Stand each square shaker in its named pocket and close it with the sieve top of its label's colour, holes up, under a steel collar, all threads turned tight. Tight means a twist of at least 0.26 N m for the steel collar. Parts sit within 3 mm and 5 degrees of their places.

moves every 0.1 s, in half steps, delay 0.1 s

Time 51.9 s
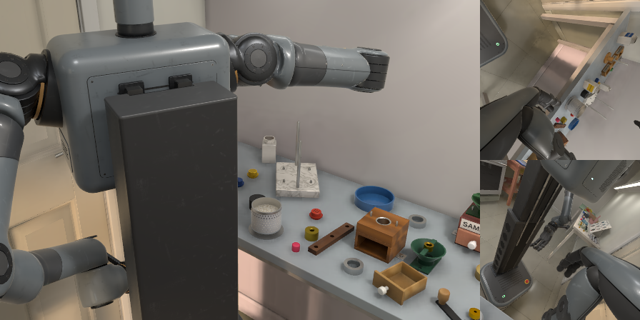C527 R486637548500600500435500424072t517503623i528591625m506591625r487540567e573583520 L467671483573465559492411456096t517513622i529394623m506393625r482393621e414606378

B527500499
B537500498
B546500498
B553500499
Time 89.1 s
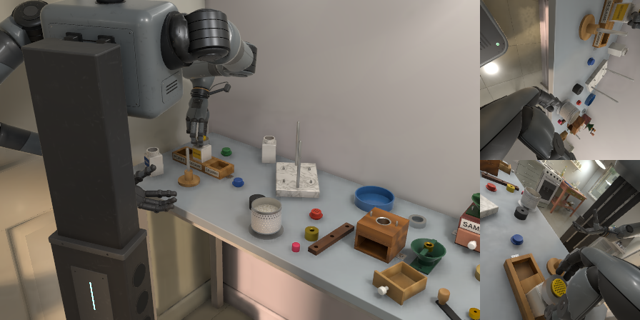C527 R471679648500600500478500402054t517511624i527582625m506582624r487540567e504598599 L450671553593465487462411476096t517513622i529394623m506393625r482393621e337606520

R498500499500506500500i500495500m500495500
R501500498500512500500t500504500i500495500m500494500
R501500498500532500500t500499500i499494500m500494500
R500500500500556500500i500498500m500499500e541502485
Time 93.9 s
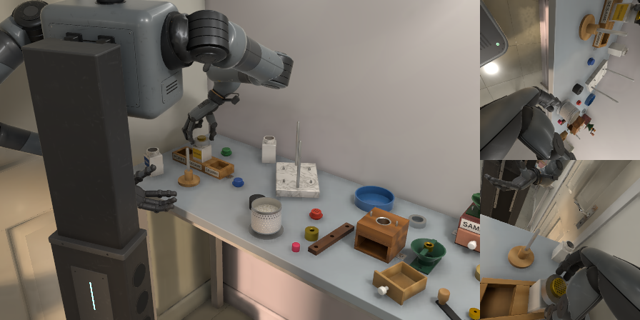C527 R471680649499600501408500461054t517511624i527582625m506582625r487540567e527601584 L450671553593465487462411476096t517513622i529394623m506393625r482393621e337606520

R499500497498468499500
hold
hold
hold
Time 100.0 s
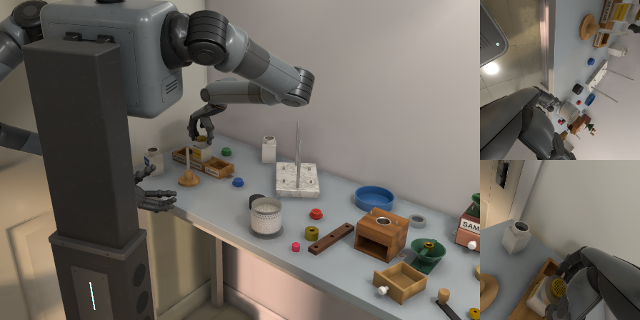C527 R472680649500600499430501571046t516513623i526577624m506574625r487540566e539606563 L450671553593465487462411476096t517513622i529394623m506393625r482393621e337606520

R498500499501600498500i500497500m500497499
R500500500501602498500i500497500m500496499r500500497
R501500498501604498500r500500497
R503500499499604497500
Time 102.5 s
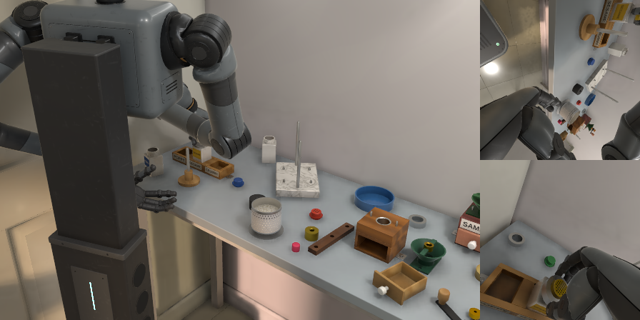C527 R471680648500600500579500561042t516516624i526575625m506574625r486543557e497638553 L450671553593465487462411476096t517513622i529394623m506393625r482393621e337606520

R501498498t500499500i500500499m500499500
Rt500499500i500501500m500501500
Rt500499500i500502500m500502500
Rt500499500i500502501m500503500
Rt500497500i500503500m500503500
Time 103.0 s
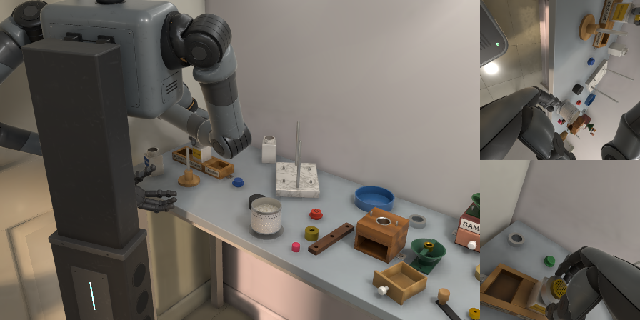C527 R471680648500600500579500561046t516513624i526577624m506575625r486543557e497638553 L450671553593465487462411476096t517513622i529394623m506393625r482393621e337606520

Rt500496500i501506500m500506500r500498504
Rt501498500i500504500r500498506
Rt501500500r500498507
Rr500499505
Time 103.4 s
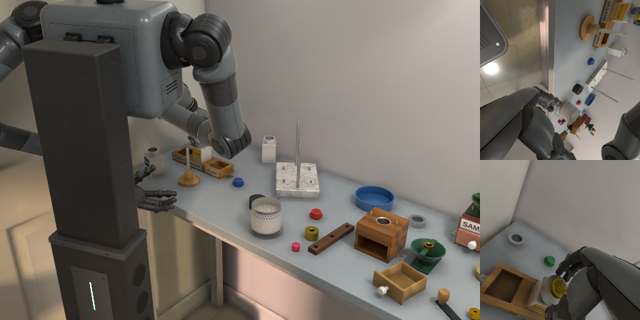C527 R471680648500600500579500561055t516510624i527582625m506581625r487541560e497638553 L450671553593465487462411476096t517513622i529394623m506393625r482393621e337606520

R500498500r500500504
R500494500t500501500
R501488498r500500502
R503484499
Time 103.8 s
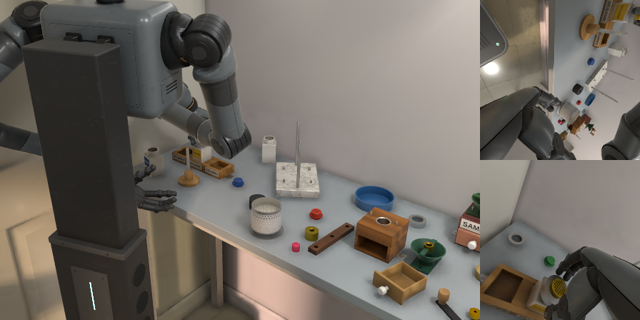C527 R471679648500600500579500561055t517511624i527582625m506582625r487541566e497638553 L450671553593465487462411476096t517513622i529394623m506393625r482393621e337606520

R506486501
R510492506
R511498509
R511500509
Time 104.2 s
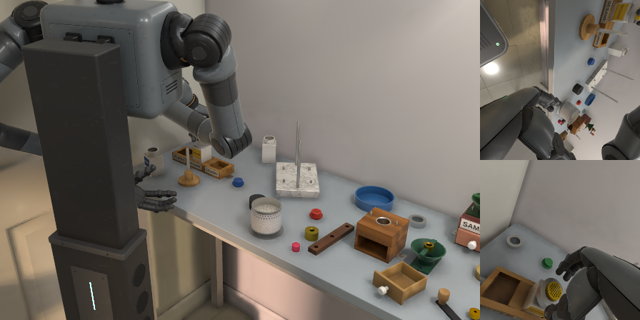C527 R472677648500600500579500561054t517511624i527582625m506582625r487540567e497638553 L450671552593465487462411476096t517513622i529394623m506393625r482393621e337606520

R509500508
R506500506
R502500504
hold
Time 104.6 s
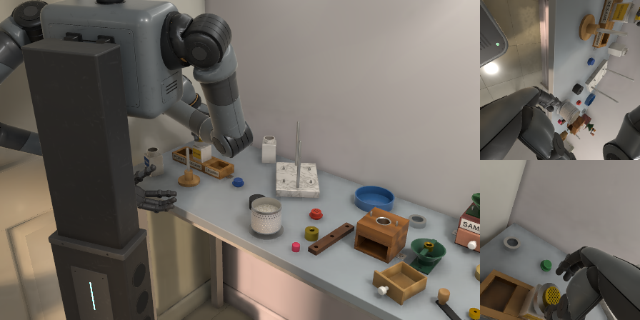C527 R474677650500600500579500561054t517511624i527582625m506582625r487540567e498637554 L450671553593465487462411476096t517513622i529394623m506393625r482393621e337606520

R493500496
R482500487
R481508484
R489520491e501500498
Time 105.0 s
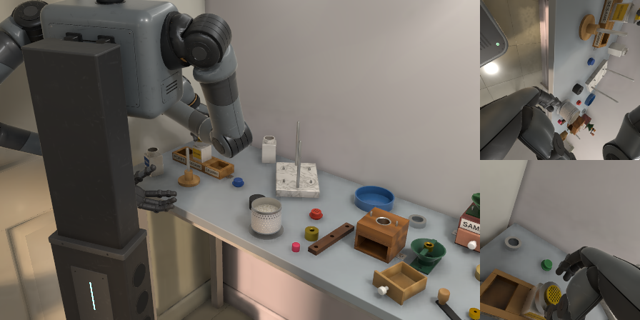C527 R473677649500600500579500561054t517511624i527582625m506582625r487540567e497638554 L450671553593465487462411476096t517513622i529394623m506393625r482393621e337606520

R497520498
hold
hold
hold
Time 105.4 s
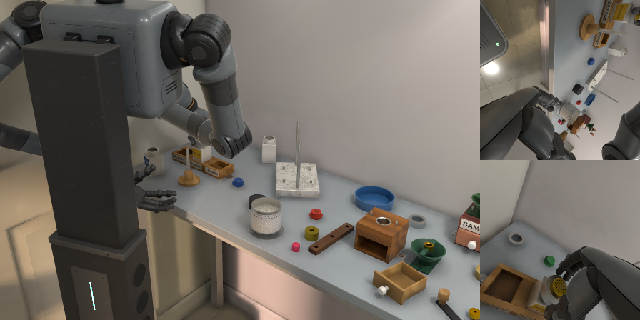C527 R471680648500600500579500561054t517511624i527582625m506582625r487540567e497638553 L450671552593465487462411476096t517513622i529394623m506393625r482393621e337606520

Rm500499500
Rt500505500i500495500m500494500
hold
Ri500495500m500494500
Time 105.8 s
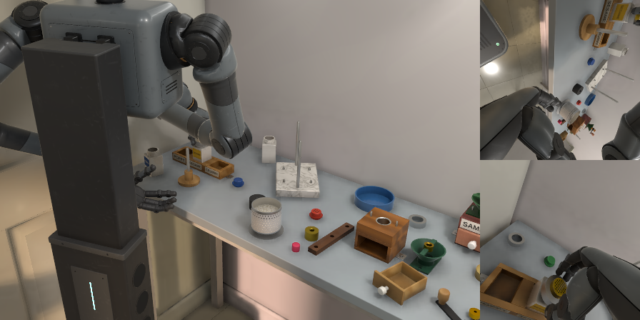C527 R471680648500600500579500561049t517513624i527580625m506579625r487540567e497638553 L450671552593465487462411476096t517513622i529394623m506393625r482393621e337606520

R499500502t500499500i500495500m500494500
Ri500498500m500494500
Rt501507499i500497499m500497498
Rt502521496i499493498m500493497r500500497
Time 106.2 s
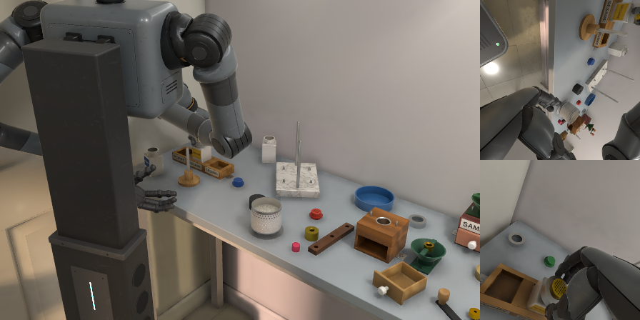C527 R471680648500600500579500561046t516513624i526576625m506573625r487540567e497638554 L450671553593465487462411476096t517513622i529394623m506393625r482393621e337606520

Rt503532492i499487497m500489495
R500500500t503532492i499485497m500486495r500500497
Rt502531492i499483497m500484495r500500497
Rr500500497
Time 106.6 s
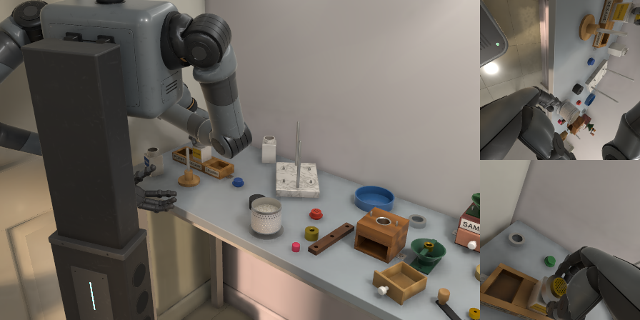C527 R471680648500600500579500561042t517517623i526576624m506574624r487540564e497638554 L450671553593465487462411476096t517513622i529394623m506393625r482393621e337606520

Rt503531492r500500497
R498500499500514500500r500500497
R498500499500534500500
R498500499498544499500t504532492r500501497
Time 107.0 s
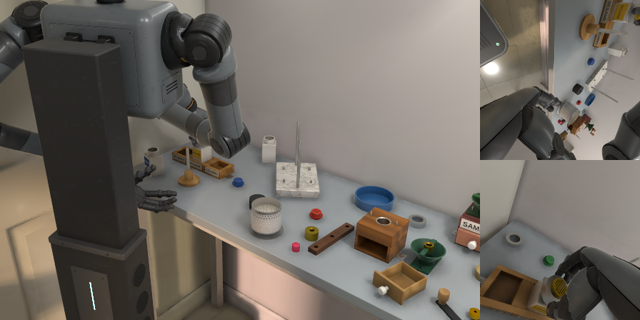C527 R471680648500600500584500555042t515517623i526575624m506574624r487540560e496638554 L450671552593465487462411476096t517513622i529394623m506393625r482393621e337606520

R501500498498542499500
R499500497500530500500
R501500498500514500500t506532492r500501499
hold
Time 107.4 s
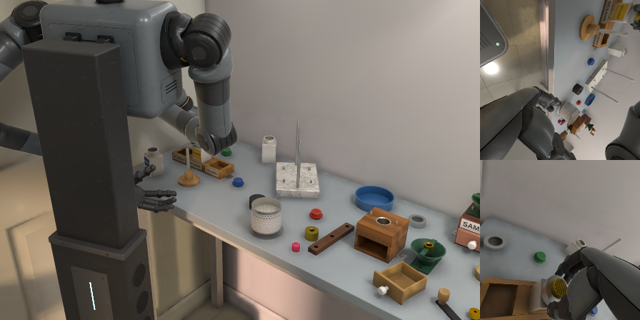C527 R471680648500600500595500532041t515517623i526575624m506574624r487541557e488637558 L450671553593465487462411476096t517513622i529394623m506393625r482393621e337606520

hold
Rt505530493i499485497m500486496r500501499
Rt502515498i499493499m500493498
R500498500500498500500t499500500i500500501m500500501r500499500
R503494499500494500500t499499500i500501500m500501500r500499501
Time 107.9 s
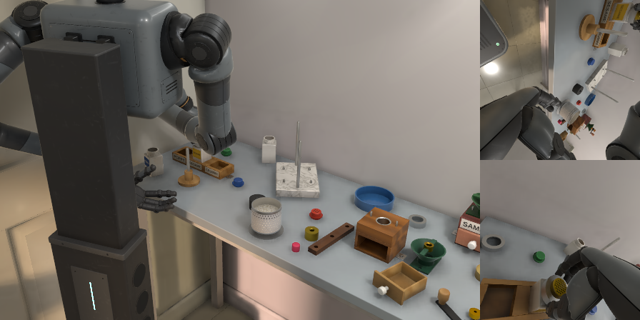C527 R471680647500600500595500532042t517516623i526575625m506574625r486543556e487637558 L450671553593465487462411476096t517513622i529394623m506393625r482393621e337606520

R503490499500490500500t500499500i500501500m500502500
R503488499500474500500t500499499i500502499m500502499
R500490500500454500500t500498500i500503500m500503500e550500479
R503494499500434500500t500495500i501505500m500506500r500499504e573498471
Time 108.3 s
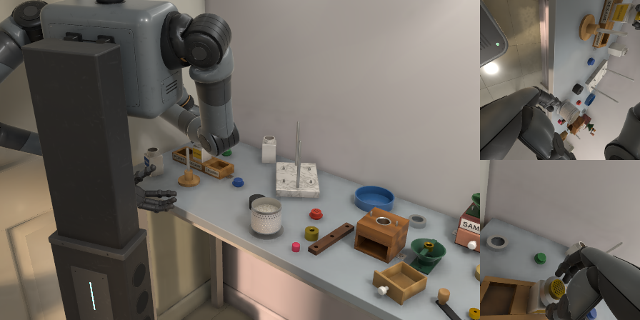C527 R471678648500600500591500541047t516514623i526577625m506576625r487542557e490638556 L450671553593465487462411476096t517513622i529394623m506393625r482393621e337606520

R504494500502418501500t501497500r500499505
R504494500501412503500t501499500i500502500r500499505
R502494501499416502500r500499506e587474475
R500494500500432500500t500501500
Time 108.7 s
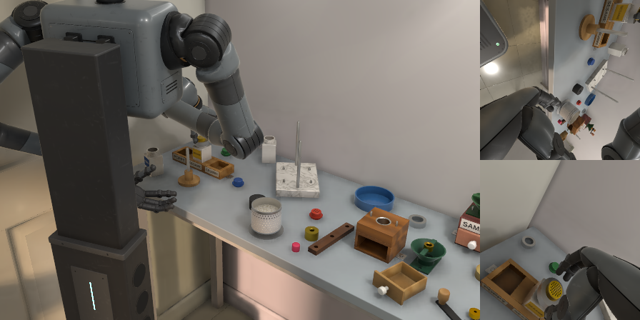C527 R472677648500600500555500584055t517510623i527582625m506582625r487541562e507636550 L450671552593465487462411476096t517513622i529394623m506393625r482393621e337606520

R500492500502452501500
R500494493501474503500
R500496484
R500500481500500500500
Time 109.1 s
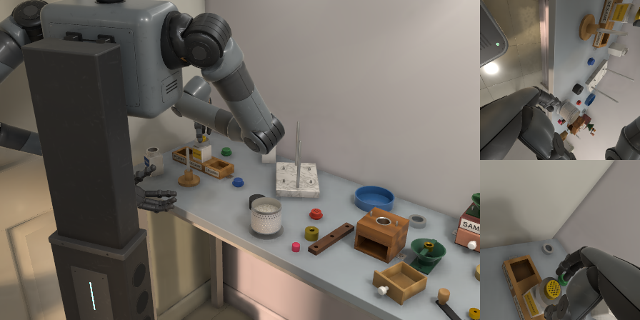C527 R472676647500600500520500598054t517511623i527582625m506582625r487540566e518632547 L450671553593465487462411476096t517513622i529394623m506393625r482393621e337606520

R499500486
R499500490
R499500495
R499500497
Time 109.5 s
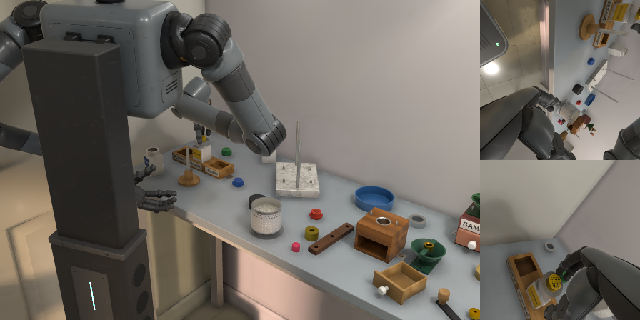C527 R472676644500600500520500598054t517511623i527582625m506582625r487540566e519632544 L450671552593465487462411476096t517513622i529394623m506393625r482393621e337606520

R499500502
R500500516
R498504531
R496518526
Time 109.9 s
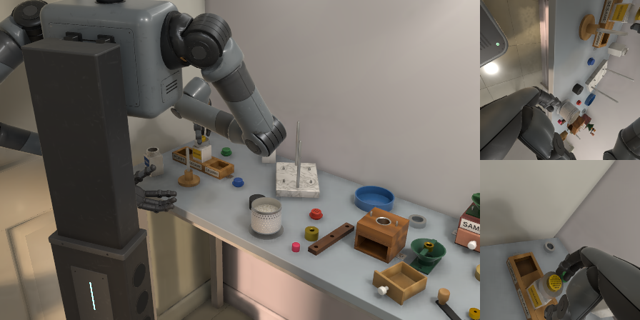C527 R472676645500600500520500598054t517511623i527582625m506582625r487540566e518632545 L450671552593465487462411476096t517513622i529394623m506393625r482393621e337606520

R496528511
R497522501
hold
hold
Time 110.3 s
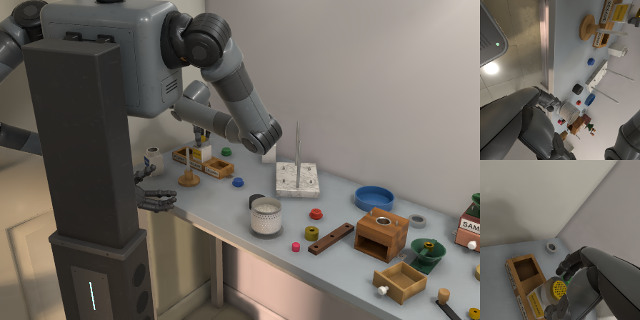C527 R471680648500600500520500598054t517511623i527582625m506582625r487540566e516633548 L450671553593465487462411476096t517513622i529394623m506393625r482393621e337606520

hold
Rt500503500i500497500m500497500
Rt500506500i500495500m500495500
Rm500495500
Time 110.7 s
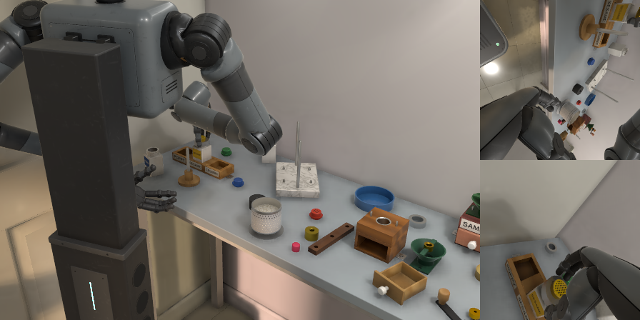C527 R471680648500600500520500598054t517511623i527581625m506581625r487540566e516633547 L450671553593465487462411476096t517513622i529394623m506393625r482393621e337606520

Rt500500501i500495500m500495500
Rt500498500i500495500m500495500
Ri500500499m500494500
Ri500502500m500498500
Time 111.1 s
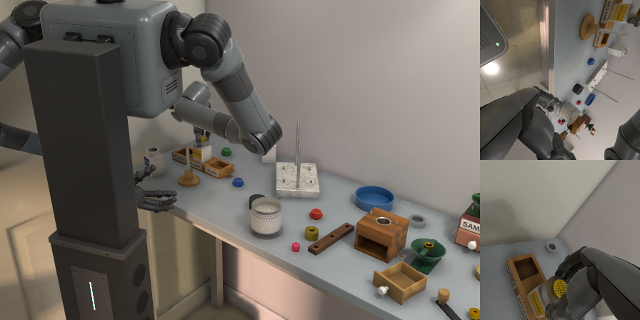C527 R471680648500600500520500598046t517513624i526576625m506575625r487540566e516633547 L450671552593465487462411476096t517513622i529394623m506393625r482393621e337606520

Rt501513498i500495499m500496498r500500499
Rt502525496i499488498m500491496r500500497
Rt503533493i499483497m500485495
Rt502531493m500485495r500500497
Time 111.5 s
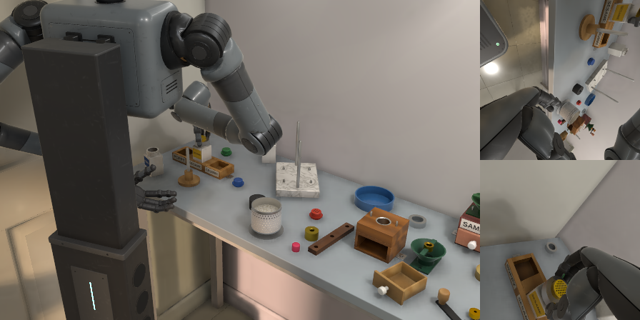C527 R471680648500600500520500598043t517515623i526575624m506574624r487540565e516633547 L450671553593465487462411476096t517513622i529394623m506393625r482393621e337606520

Rt502531493i499483497m500483495r500500497
R501500498t502531492
Rt503532492m500484495r500500497
R501500498500504500500
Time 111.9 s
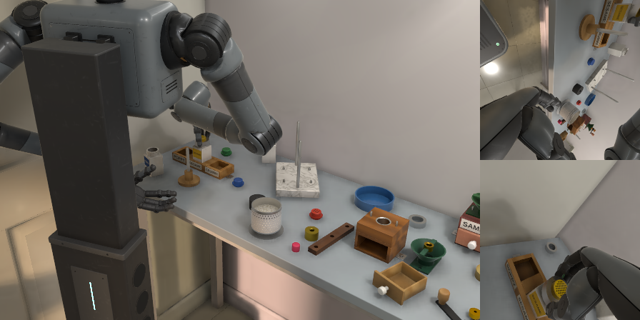C527 R471680648500600500520500598042t516515624i526574625m506573624r487540561e516633547 L450671553593465487462411476096t517513622i529394623m506393625r482393621e337606520

R501500498500522500500r500501497e485508505
R500500500500540500500
R498500499498544499500
R501500498498538499500t507532492r500501499
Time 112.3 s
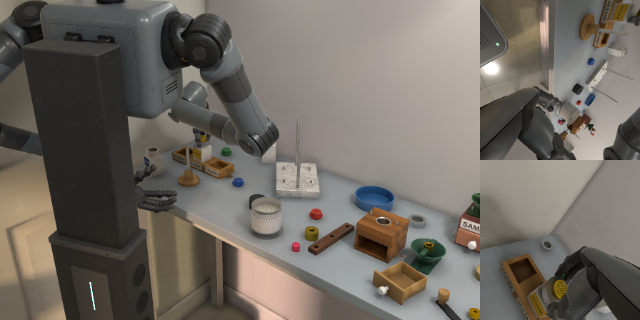C527 R471680648500600501534499594041t513515623i526573625m506573625r487541558e513634548 L450671553593465487462411476096t517513622i529394623m506393625r482393621e337606520

R502500497498524499500
Rt512532492m500482494r500501499
hold
R505502496500504500500
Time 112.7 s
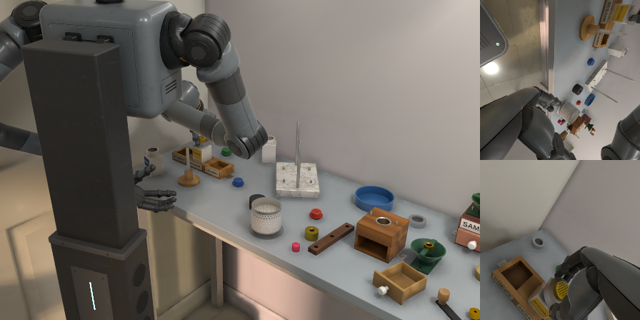C527 R471680648500600500550500587041t513516623i526572625m506575625r487542557e508636549 L450671553593464487462411476096t517513622i529394623m506393625r482393621e337606520

hold
R503502499
Rt505524495i499490498m500486496r500501500
R503502499498500499500t502508499i500497499m500495499r500501500
